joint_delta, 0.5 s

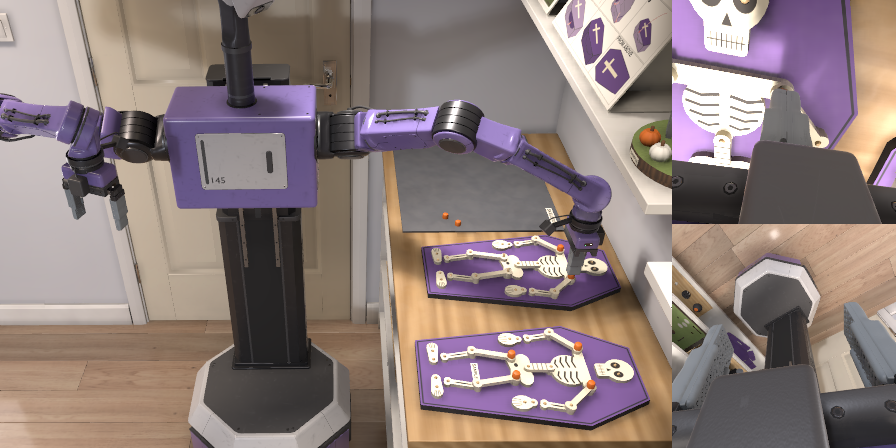R joints 154 73 58 129 76 128 -149, 344 -266 286, 0 0 -100, -38 -93 0, 94. L joints 127 42 -64 70 58 -68 18, 249 761 57, 0 0 -100, 100 0 0, 0. Torso joints 741. Base. Camera 1558 217 1146, -81 0 -59, 0 100 -1

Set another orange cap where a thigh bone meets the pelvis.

R501502500501499501499500 L584411415720526574351530 B500500500
